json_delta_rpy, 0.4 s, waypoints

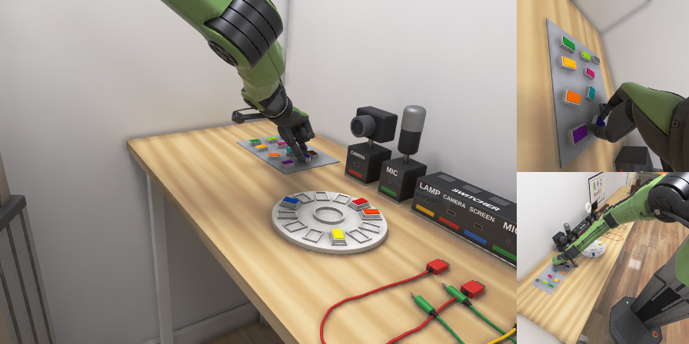R 336 -598 877, -13 -45 -89, 93 -37 5, 7, tips 15 30 125, 16 61 125, 7 43 67, -10 42 59. Base. Camera -601 -437 1245, 91 -5 -41, -4 -100 3

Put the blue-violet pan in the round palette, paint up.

{"arm": {"position": {"x": -40.0, "y": 1.6, "z": 30.0}, "rotation": {"roll": -2.2, "pitch": 1.4, "yaw": -9.7}, "grip": 0.00, "thumb": {"thumb_x": 0.7, "thumb_y": 5.6, "thumb_z": -1.2}, "index": {"index_x": 0.7, "index_y": -5.2, "index_z": -1.4}, "middle": {"middle_x": -0.1, "middle_y": -0.1, "middle_z": 0.4}, "ring": {"ring_x": 0.0, "ring_y": -0.5, "ring_z": 0.3}}, "base": {"forward": -0.1, "left": 0.0, "turn_left": -0.1}}
